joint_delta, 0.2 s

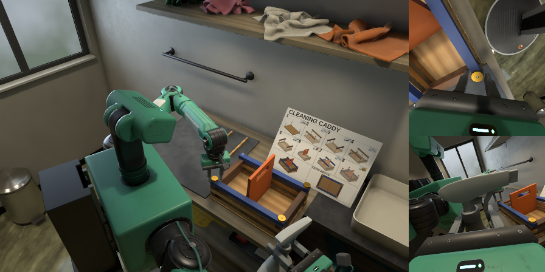R joints 71 106 -76 127 3 76 -88, 310 -321 313, -12 99 -1, 98 12 -17, 51. L joints 90 39 -88 132 -88 92 164, 394 118 131, 0 1 -100, -94 34 0, 37. Torso joints 565. Base. Camera -67 -596 1000, 40 69 -61, 86 -51 -2

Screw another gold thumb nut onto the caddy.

R500500501500500500503495 L499500500499501501509500
